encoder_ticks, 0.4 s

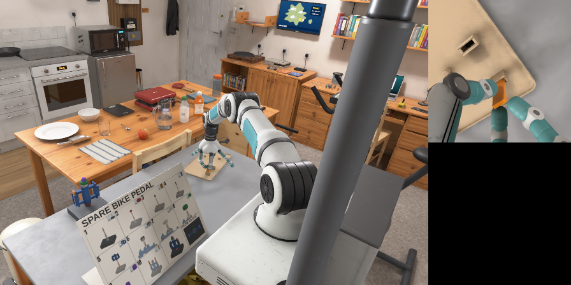R joints 37 75 50 0 56 -139, 625 -424 925, -1 0 -100, -22 98 0, 18, tips 0 -17 147, 112 -36 129, 10 14 146, -10 14 147, -111 -36 131. Torso joints 852. Base. Camera -119 563 1721, 52 -71 -47, -78 -62 7
2467,2896,2618,2045,2680,464,18,0,-17,147,112,-36,129,10,14,146,-10,14,147,-111,-36,131,852,0,0,2048

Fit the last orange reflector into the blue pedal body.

2468,2892,2624,2047,2676,456,11,0,-13,147,112,-36,129,8,11,146,-7,10,146,-113,-37,129,852,0,0,2048
